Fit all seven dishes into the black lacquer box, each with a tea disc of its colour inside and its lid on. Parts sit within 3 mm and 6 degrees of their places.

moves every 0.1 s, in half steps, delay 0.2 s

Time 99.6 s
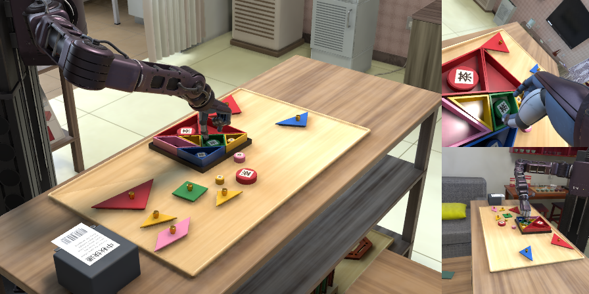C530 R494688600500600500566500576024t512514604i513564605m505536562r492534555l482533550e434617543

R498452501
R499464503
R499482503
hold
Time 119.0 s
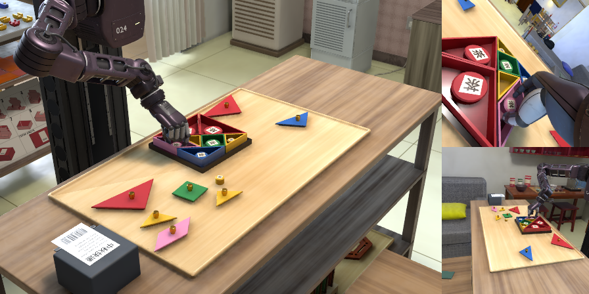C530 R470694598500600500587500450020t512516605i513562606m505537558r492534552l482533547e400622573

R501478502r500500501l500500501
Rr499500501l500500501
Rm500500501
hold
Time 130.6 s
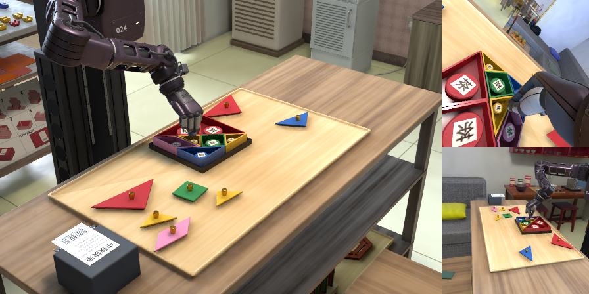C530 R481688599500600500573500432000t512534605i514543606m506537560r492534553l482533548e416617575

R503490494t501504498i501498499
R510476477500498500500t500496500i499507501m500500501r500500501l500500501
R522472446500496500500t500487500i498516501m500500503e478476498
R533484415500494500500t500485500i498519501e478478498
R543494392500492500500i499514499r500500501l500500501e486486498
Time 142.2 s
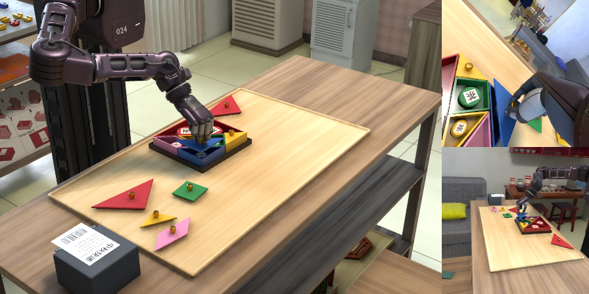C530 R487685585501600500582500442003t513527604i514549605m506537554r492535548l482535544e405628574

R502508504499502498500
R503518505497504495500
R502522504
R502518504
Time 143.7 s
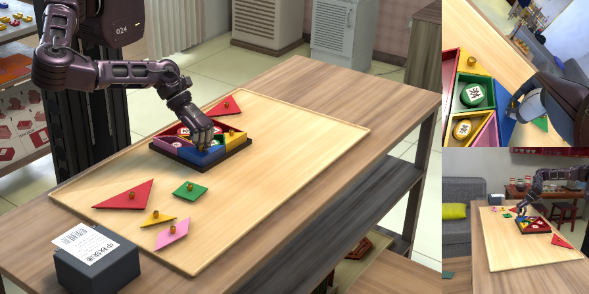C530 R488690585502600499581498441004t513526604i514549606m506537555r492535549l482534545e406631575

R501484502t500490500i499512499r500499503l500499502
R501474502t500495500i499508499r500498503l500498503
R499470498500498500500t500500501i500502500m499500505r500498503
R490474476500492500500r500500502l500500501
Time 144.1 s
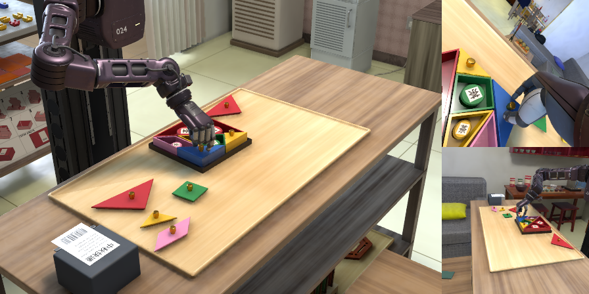C530 R488688585502600499581498441018t513517604i513559605m506537557r492534551l482533546e406631575

R480482448500486500500t500502500i500499501r500500502l500500501
R464492413501478502500
R454496389501470502500r500500501l500500501e430472500
R449498375501466502500r500501501l500500501
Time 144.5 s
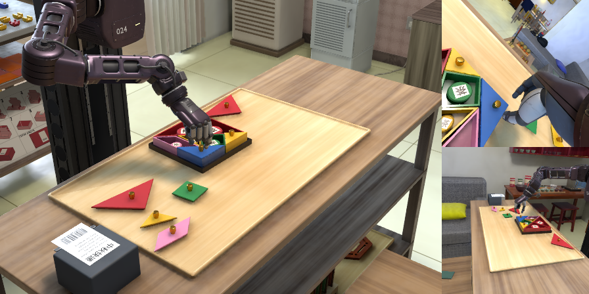C530 R486684580502600499583498445017t513518605i513560605m505537561r492533554l482533548e401628574

R448498369500466500500
R448498369500464500500
R447500372498464501500
R451506379498466501500
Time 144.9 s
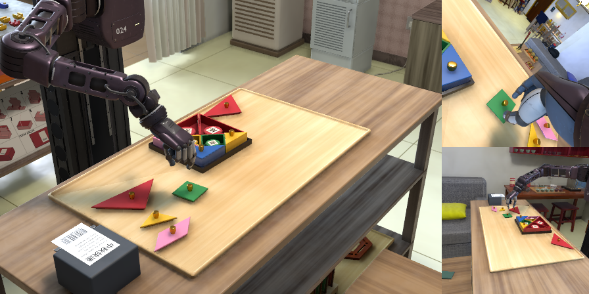C530 R476684556500600501593500464017t513519604i513560606m505537562r492534555l482532549e390624574

R458516393498470501500
R471532427498478501500
R484544465497488499500
R493532490
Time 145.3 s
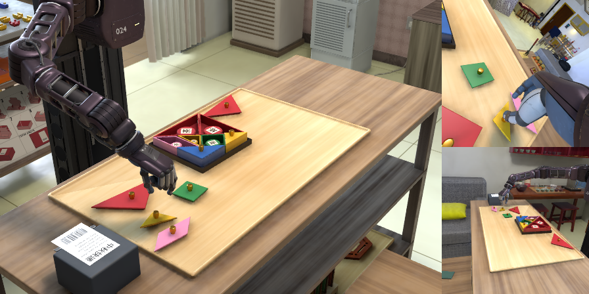C530 R466686531500600501599500486017t513519604i513560606m505537562r492534555l482532550e394628574

R497512499
hold
hold
hold
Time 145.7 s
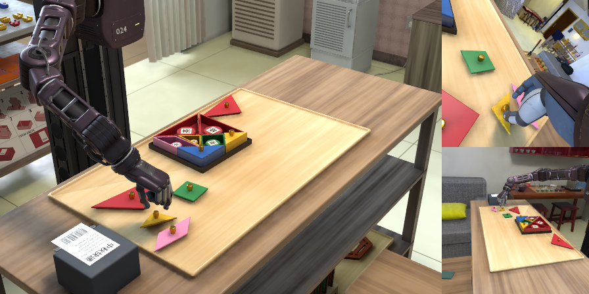C530 R464692526501600500600499491017t513519604i513560606m505537562r492534555l482532550e399632575

hold
R499512503t500504500i500494500
R499524503
R499528503t500504500i500493499
R499522503t500504500i500493499
R499512503i500494500
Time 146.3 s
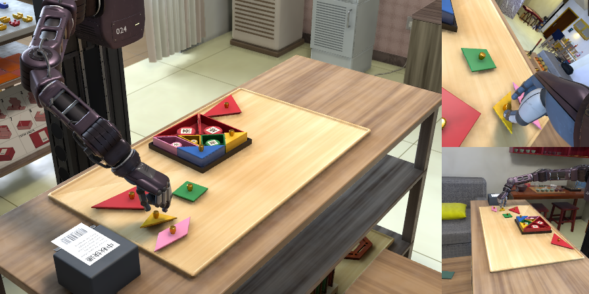C530 R464694526500600500600500491012t513522604i513556606m505537562r492534555l482532550e400633575

Rt499503500
Rt500504500i501496500
R499498503501500502500t500501499i500498499
Rt501505498i501493497r500500499l501501500
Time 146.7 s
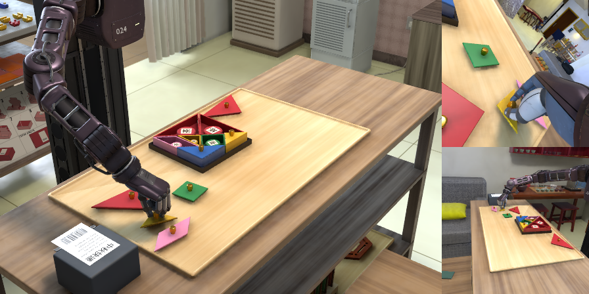C530 R464697526501600500600499491006t513525604i513550606m505537562r492534555l482532550e401635575

Rt501510497i502489496m500500497r500500497l501501498
Rt501512497i502489496
R501494502
R501468502m500500497r500500498l500500498
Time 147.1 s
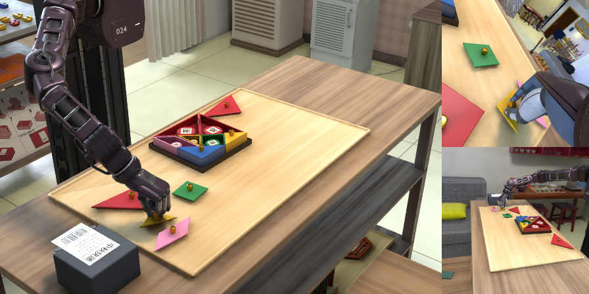C530 R464698526500600500600500491004t513526604i514548605m505537561r492534554l482533549e401635575

R502438508500502500500r500500498e477462494
R505416531500514500500m500500497r500500498l500500498e445442495
R512414562500526500500
R520440591500538500500m500500498r500500498l500501498
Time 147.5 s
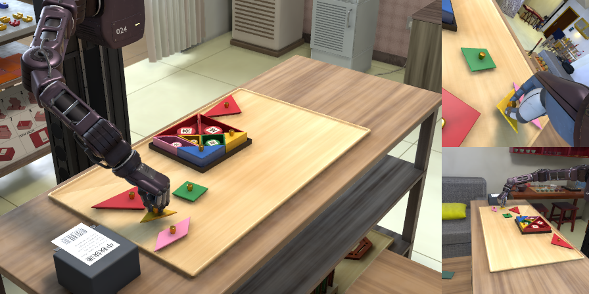C530 R464692526500600500600500491003t513526604i514548605m505537557r492534551l482533546e399632575

R525474609500546500500
R529494620502550499500m500500498r500500498l500501498
R530498624502552499500e492504502
R532498627500554500500
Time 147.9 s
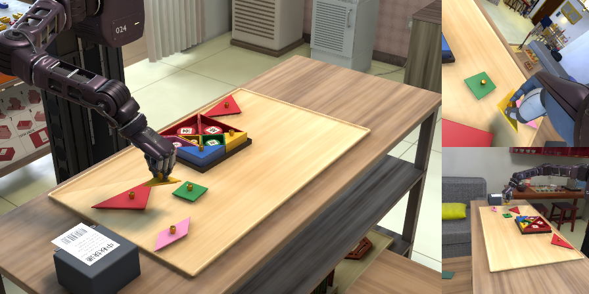C530 R467680541499600500595501468003t513526604i514548605m505537555r492534549l482534544e386622575

R534498631499558498500t502511496m500501498r499501499l500501499
R534496627499556498500e572508492
R528498610501548497500e585492494
R525500595502542499500e596470498
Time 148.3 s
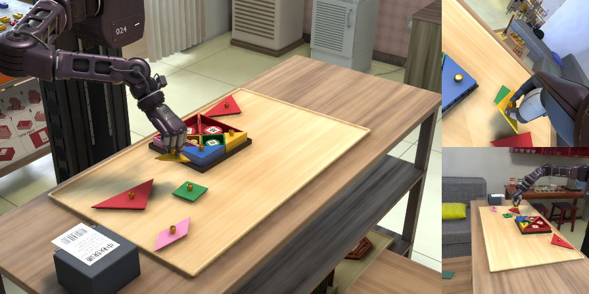C530 R473680567499600500576501436003t513527604i514548605m505537553r492534548l482535543e389623574

R526500597502540499500t501511497r500501499
R527500608503546501500e670372540
R521506597500544500500e671368565
R513518563496534502500e626420561
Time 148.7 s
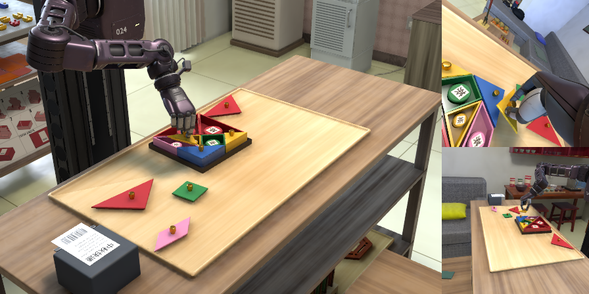C530 R479680588500600500553500415004t513527604i514548605m505538552r491535547l482535543e409618574

R505530536500520500500e571480537
R500522513
hold
hold
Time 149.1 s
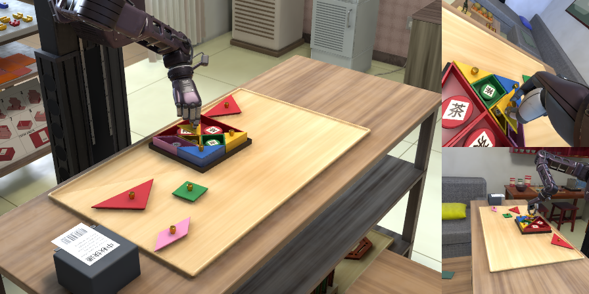C530 R482684602500600499532499405004t513526604i514548605m505538552r491536547l482535542e436601585

hold
hold
R501510502499500503500e510500506
R500518500e516500510
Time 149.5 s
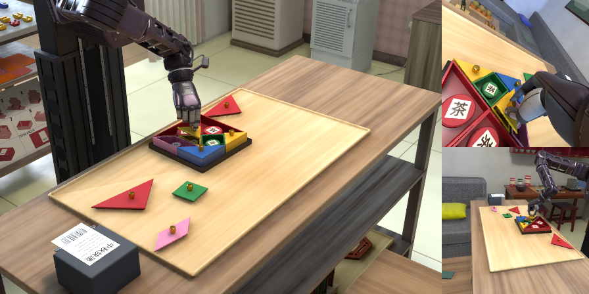C530 R482685602501600500531500405004t513526604i514548605m505538552r491536547l482535542e437601585

R501520502e516500510
R501516502e514500509
R501514502
R498510501
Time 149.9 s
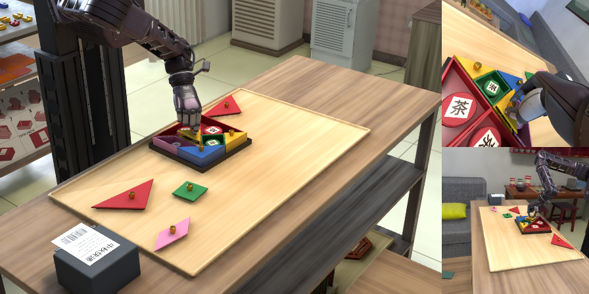C530 R482688602499600500531500405004t513526604i514548605m505538552r491536547l482535542e439601586

R499506503
hold
hold
hold
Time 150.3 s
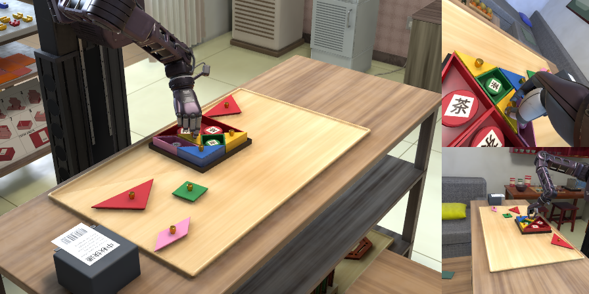C530 R482690602499600500531500405004t513526604i514548605m505538552r491536547l482535542e440602587

hold
Rt501506499i501495499
R499500503t500501500i500499500
Rt500498500i500502500
Rt500496500i499504500
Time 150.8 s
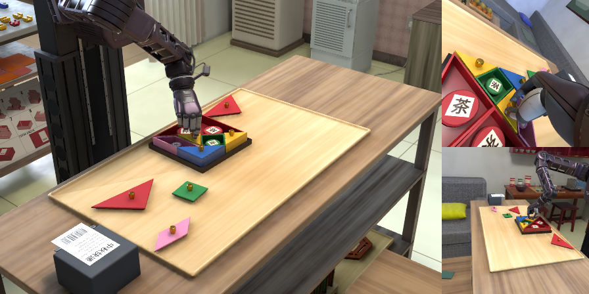C530 R482690602499600500531500405004t513526604i514548605m505538552r491536547l482535542e440602587

R501494502t500492500i499510500m500500502r500500501l500499501
R501484502i499512500m500498504r500499505l501498503
R501474502t499497500i499508500m500498505r500499504l500499503
R499470498i500503500m500499506l500499505
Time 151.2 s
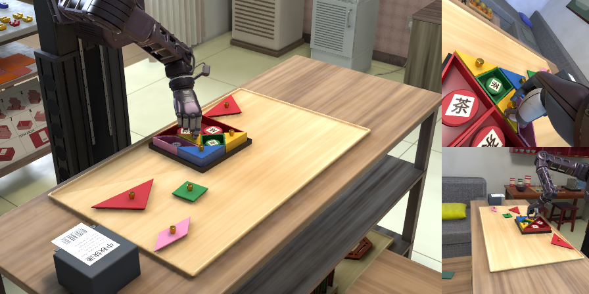C530 R482690602499600500531500405011t513522604i513553605m505538553r492536547l482535543e440602587

R498474474498498501500i500499500m500500505r500498503l500499504
R494484445i500499500m500500502e456482480
R491492408500496500500m500500502r500499503l501500502e439492473
R489496384m500500502e414512459
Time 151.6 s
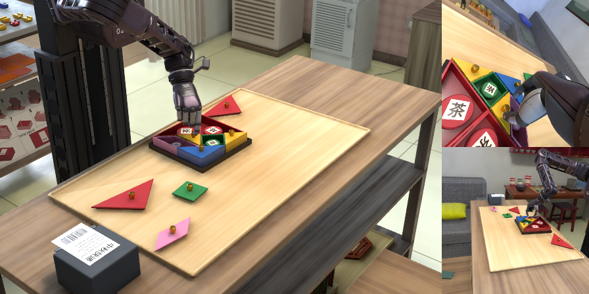C530 R482685600499600500532500405017t512519604i513560605m505536559r492534552l482533548e437598586

R488498369500494500500e394544451
R486500365500494500500r500501501e394568456
R487498362499496498500e405570468
R486498363499496498500e427560481
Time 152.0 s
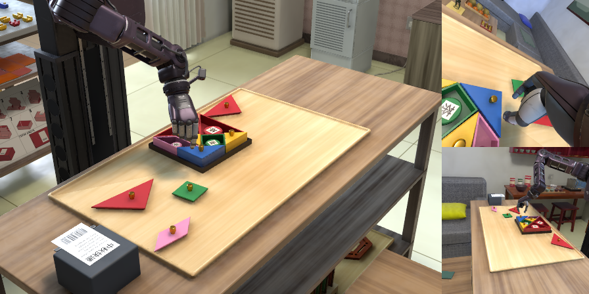C530 R480684578499600500534501406017t512519604i513560605m505536562r492533554l482533550e421601578

R486498363497494499500e452540491
R488498364497494499500
R490498363499496498500
R489500366499496498500
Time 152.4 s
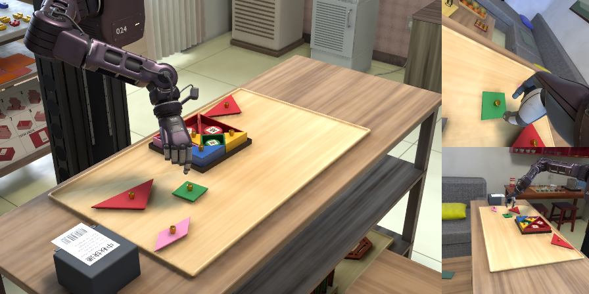C530 R477684550499600501538501407017t512519604i513560605m505536562r492534555l482533550e406612574

R491506374499494498500
R491516387
R497532425
R499542464497498499500
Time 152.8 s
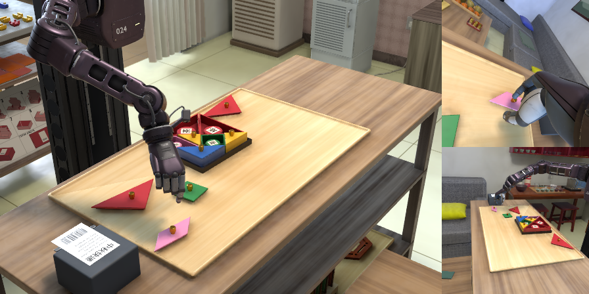C530 R474685523499600501541501409017t512519604i513560605m505536562r492534555l482533550e409617574

R502532490
R503512501
hold
hold
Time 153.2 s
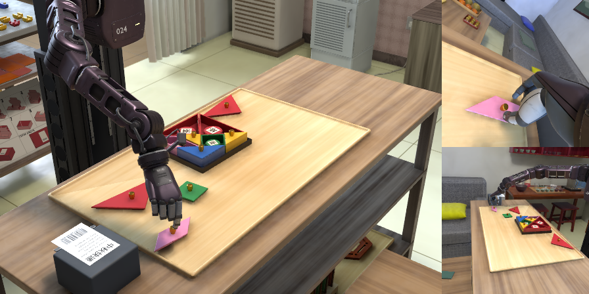C530 R474691512500600500542500409017t512519604i513560605m505536562r492534555l482533550e416625575

hold
hold
R500512504t500505500i500495500
R500524504
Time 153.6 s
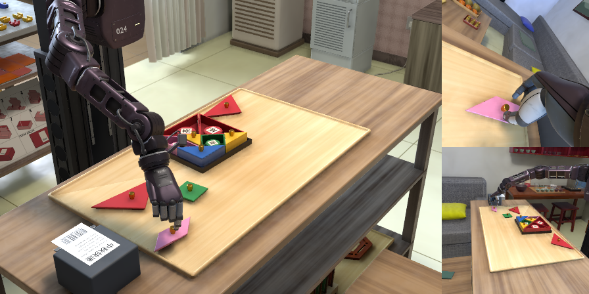C530 R474692512500600500542500409017t512519604i513560605m505536562r492534555l482533550e416625575

R499528503t500505500i500495500
R501522502t500504500i500495500
Rt500504500i500495500
Rt500504500i500494500
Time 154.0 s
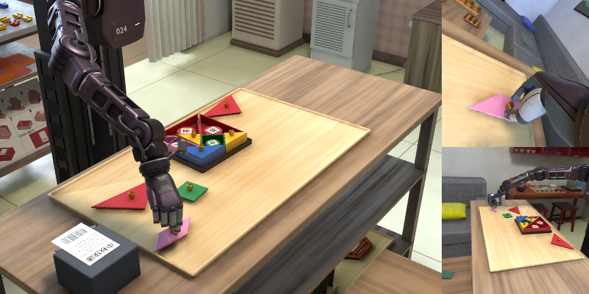C530 R474696512500600500542500409010t513523604i513555605m505536562r492534555l482533550e417628576

R499498503t500504500i501494500
Rt500501500i500496500
Rt501505499i501495498
Rt501509497i502491496m500500498r500500498l500500498
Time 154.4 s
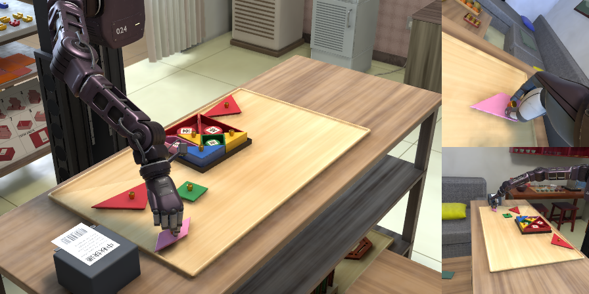C530 R474697512500600500542500409004t513527605i513550606m505536562r492534555l482533550e418629576

Rt501513496i502488495m500500497
R499494503t501512496r500500497
R499470503t501512496i502488496m500500497l501500498
R499442507500498500500r500500498e480456492
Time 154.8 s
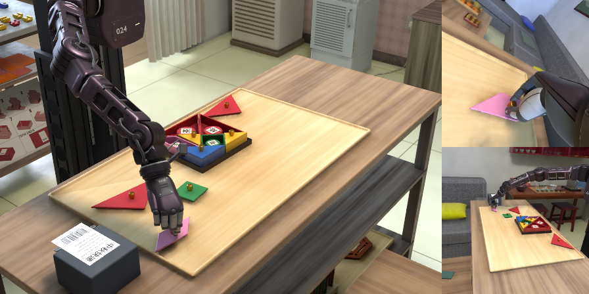C530 R474697512500600500542500409002t513528604i513549605m505536560r492534553l482533548e418629576

R499418528500488500500m500500497r500500498l501500498
R497414551500474500500
R497436576500460500500m500500497r500500498l500500498
R496468592500450500500
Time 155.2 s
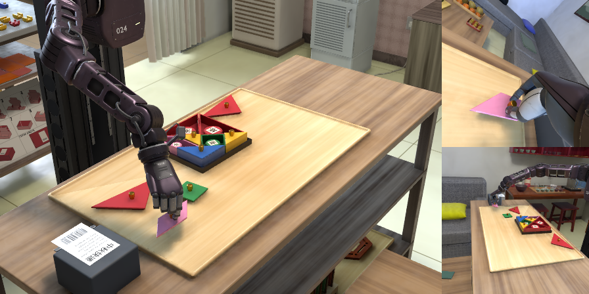C530 R474686515500600500547500412002t513528604i514549606m505536557r492534551l483533546e414621575

R498490600502444499500
R498496605502440499500m500501498r500501498l500501498
R496498606502440499500
R496498606500440500500e457496504
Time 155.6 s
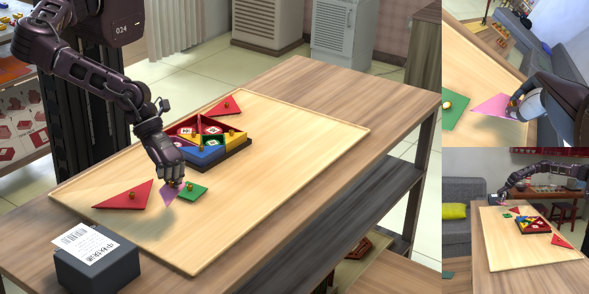C530 R473680530500600499570500429002t513528604i514549606m505536554r492533549l482533545e399615573

R498500605501442502500e464496505
R498500605501442502500t502512496r499501499l500501500e475496504
R498500605503442501500
R498500605502442499500
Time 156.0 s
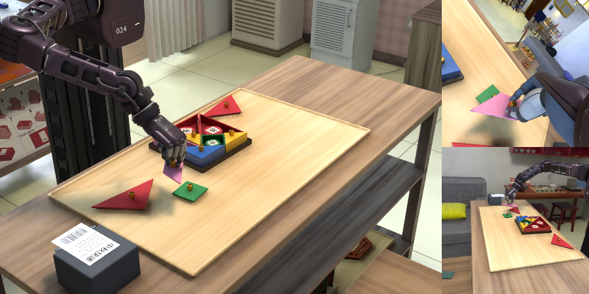C530 R472680553500600499594500467002t512528604i514549606m505537553r492534548l482534543e389614574

R497500603502442499500
R497500603500442500500
R498500605500442500500
R499500602502442499500
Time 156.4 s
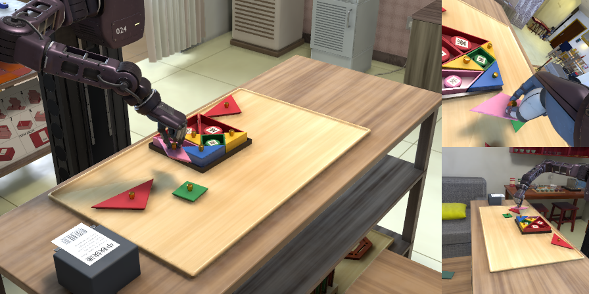C530 R472680573500600499600500506002t513528604i514549606m505537553r491535547l482535543e386615575

R498502596503446501500
R499504586501452502500t503511496r500501500
R499518564501466502500e521504496
R500530538502480499500e521506498
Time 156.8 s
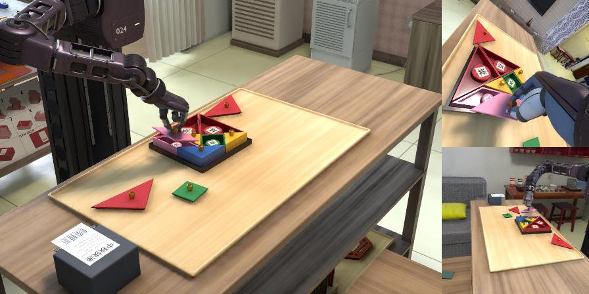C530 R471680592500600500590500543002t513528604i514549606m505537553r491535547l482535543e388616574

R499526516502492499500e511506499
Re504506500
R499500503
hold
